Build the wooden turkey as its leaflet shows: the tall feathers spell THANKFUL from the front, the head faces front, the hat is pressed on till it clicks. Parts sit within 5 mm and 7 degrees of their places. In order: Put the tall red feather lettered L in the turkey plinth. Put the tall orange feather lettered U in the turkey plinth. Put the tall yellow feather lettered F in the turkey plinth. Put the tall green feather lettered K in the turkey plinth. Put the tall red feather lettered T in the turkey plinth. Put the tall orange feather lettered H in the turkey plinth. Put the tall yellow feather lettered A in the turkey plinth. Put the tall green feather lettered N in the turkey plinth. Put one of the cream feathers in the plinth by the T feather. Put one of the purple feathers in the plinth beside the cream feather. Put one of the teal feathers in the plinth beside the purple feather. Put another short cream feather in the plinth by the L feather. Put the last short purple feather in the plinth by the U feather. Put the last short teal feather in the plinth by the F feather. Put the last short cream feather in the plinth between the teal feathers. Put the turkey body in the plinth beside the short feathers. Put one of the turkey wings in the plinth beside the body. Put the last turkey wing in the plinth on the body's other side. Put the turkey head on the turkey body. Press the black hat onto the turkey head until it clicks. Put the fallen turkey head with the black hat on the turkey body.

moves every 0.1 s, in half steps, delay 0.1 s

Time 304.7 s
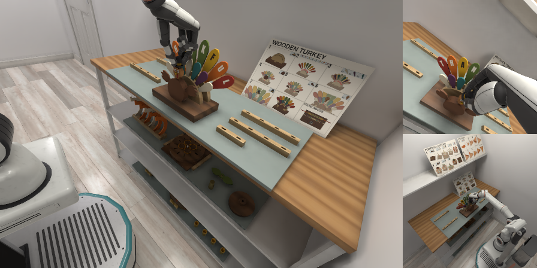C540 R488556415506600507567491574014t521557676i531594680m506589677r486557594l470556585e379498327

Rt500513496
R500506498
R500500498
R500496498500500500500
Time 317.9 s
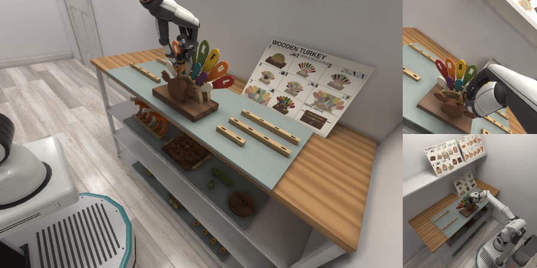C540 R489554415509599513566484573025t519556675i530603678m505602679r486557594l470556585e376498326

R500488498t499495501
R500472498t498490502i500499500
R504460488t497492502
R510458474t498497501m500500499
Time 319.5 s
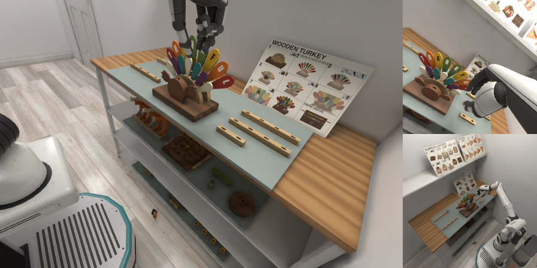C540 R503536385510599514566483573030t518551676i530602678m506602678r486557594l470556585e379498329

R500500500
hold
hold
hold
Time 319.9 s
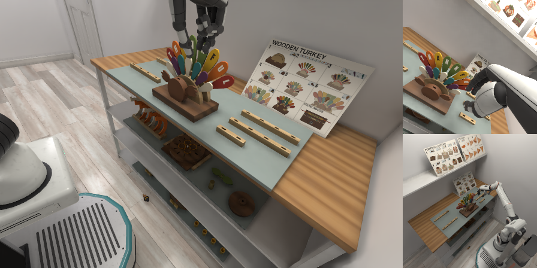C540 R503537385510599513566484573030t518551676i530602678m506602678r486557594l470556585e379498329

hold
hold
hold
hold
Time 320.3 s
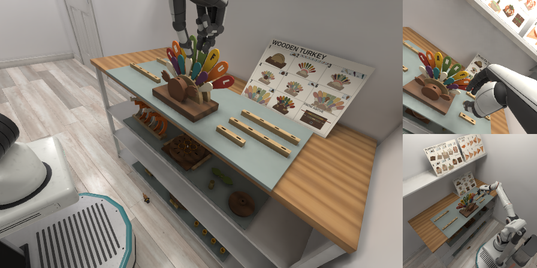C540 R503537385510599513566484573030t518551676i530602678m506602678r486557594l470556585e379498329

hold
B499499500
B492496500
B480490500
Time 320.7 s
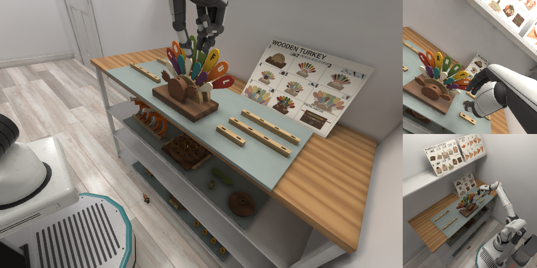C540 R502537384509599513566484573030t518551676i530602678m506602678r486557594l470556585e378498327

B466484500
B456479500
B452476500
B453476500
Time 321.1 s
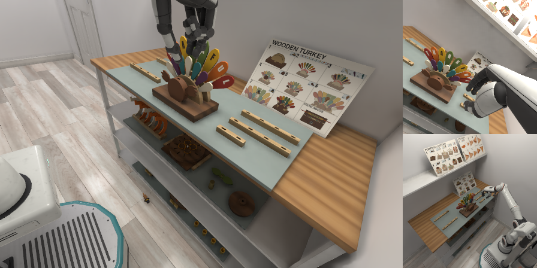C540 R495536369510599513566484573030t518551676i530602678m506602678r486557594l470556585e372498315

B458479500
B468485500
B482492500
hold
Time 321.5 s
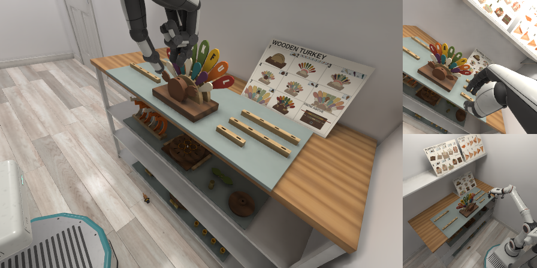C540 R487536351510599514566483573030t518551676i530602678m506602678r486557594l470556585e363498296

hold
hold
hold
hold
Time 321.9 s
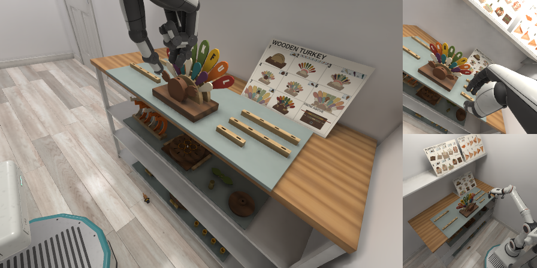C540 R487537352510599513566484573030t518551676i530602678m506602678r486557594l470556585e363498296

Rt500498501i500503501
Rt500485503i498514502m500489495
Rt501462504i495527502m501465467
Rt503445500i493539498m502463445
Rt504453497i493528497m502477444
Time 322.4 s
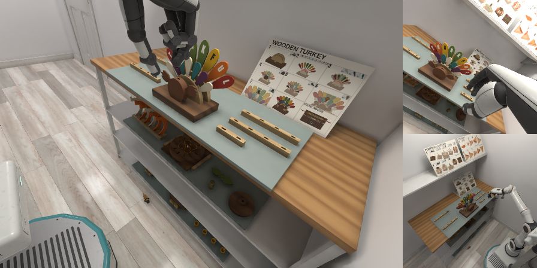C540 R487537352510599513566484573045t518535679i528617681m507586668r486557594l470556585e363498296

Rt503469495i497515497m501493462
Ri498506498m501497486
Rm500499492
hold
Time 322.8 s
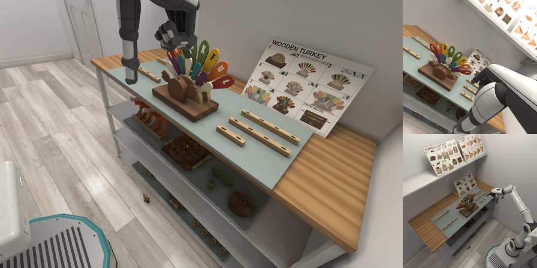C540 R487537352510599513566484573096t521486676i522645677m508562609r486557594l470556585e363498296

Rt500499500
hold
hold
hold
R490516504502500504500t500510502i500495502
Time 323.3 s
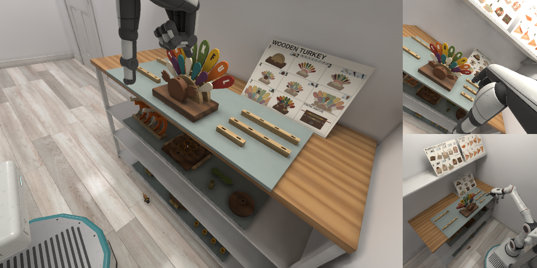C540 R487537352510599513566484573099t521484675i521648676m508562606r486557594l470556585e363498296

R480536512506502508500t500512502i500489502
R470556518508502512500t500513501i500489501
R462566522510502516500t500511500i500490500
R456578526514502520500t500509500i500490500
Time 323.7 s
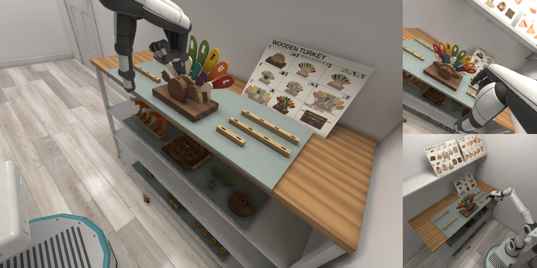C540 R481548356501598519568486572078t522499677i521635678m508562606r486557594l470556585e360498295

R454586528514504520500t500510500i500488500
R452588528514504520500t500510500i500488500
R452586526514504520500t500510500i500489500
R456590526512502520500t500509500i500488500
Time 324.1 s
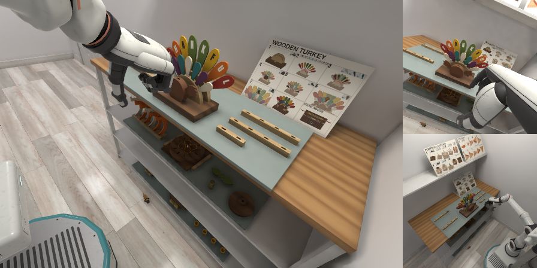C540 R472564362489595528572488569060t522510677i521622678m508562606r486557594l470556585e358498295

R458592528512502518500t500509500i500490500
R462594528510502516500t500509500i500495500
R466596526510502514500t500501500i500496500
R470596526508502512500t500513498i501484498m500500497r500500497l500500498
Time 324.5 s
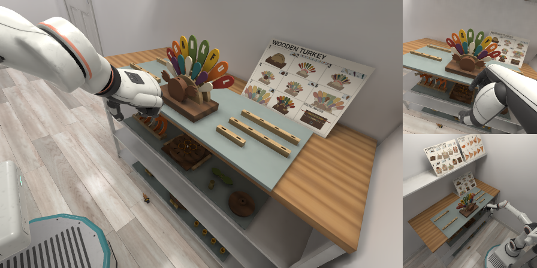C540 R462584369477591536574492567044t522521677i521611678m508562606r486557594l470556585e360498295

R472598526508502510500t500502500i500499500m501500500r500500499l501500500
R476598526506502510500t500509499i500494499m500500499r500500499l500500499
R478600526506502508500t500496501i499508501m500500502r500500501l500500501
R478598526506502508500t500497500r500500501l500500501
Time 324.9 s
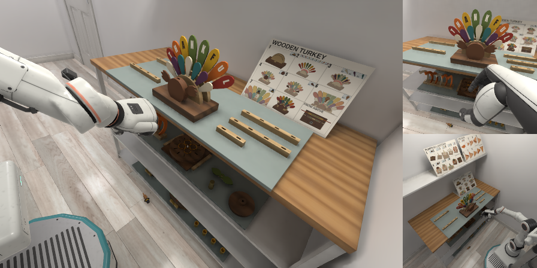C540 R456606375470586540575496566034t522527676i522604678m509562605r486557593l470556584e370498297

R476600524506504508500
R478600524508504508500
R478600526508502506500
R480598526506502506500
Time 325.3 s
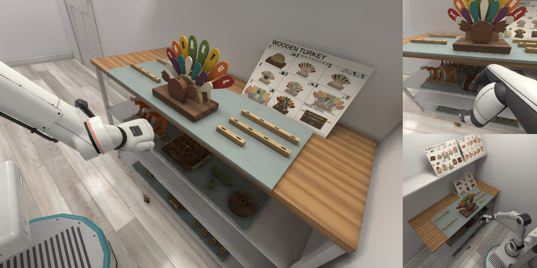C540 R451631382464582545576498565041t521523677i521610678m509562606r486557594l470556585e390502306

R482596526504502506500
R484596526504502504500
R484596528504502504500
R486594528504504502500
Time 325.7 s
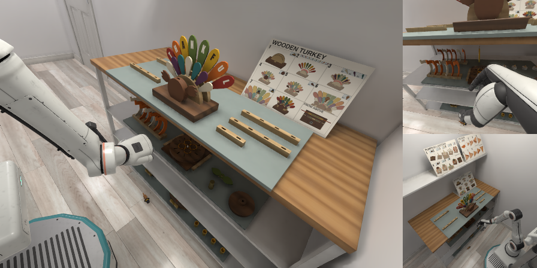C540 R447649388460579547576500564041t521523677i521610678m509562606r486557594l470556585e405508313

R488594526504502502500
R490592526504502500500
R492592528502502500500
R494592528
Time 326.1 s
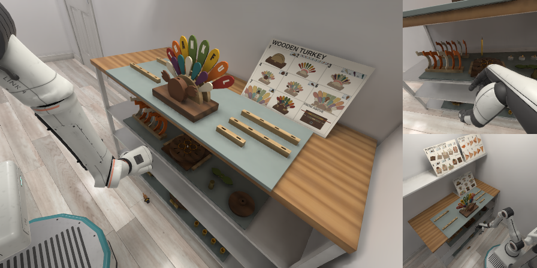C540 R444670394459577549577501564041t521523677i521610678m509562606r486557594l470556585e421522324

R496590528502502498500
R494590528
R496592528
R496590530
